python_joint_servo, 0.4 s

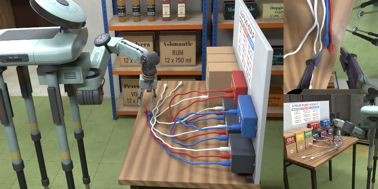R joints -89 111 71 138 -115 -100 -146, 485 121 72, -12 20 -97, -99 -10 10, 56. Torso joints 610. Base. Camera 581 -1541 889, -6 90 -42, 100 5 -5
arm.servo_j([-1.558, 1.930, 1.246, 2.402, -2.015, -1.745, -2.548])
arm.gripper.move(0.056)
torso.move(0.610)
base.move(0.000, 0.000, 0.000)

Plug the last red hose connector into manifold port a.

arm.servo_j([-1.598, 1.910, 1.239, 2.432, -1.981, -1.733, -2.537])
arm.gripper.move(0.025)
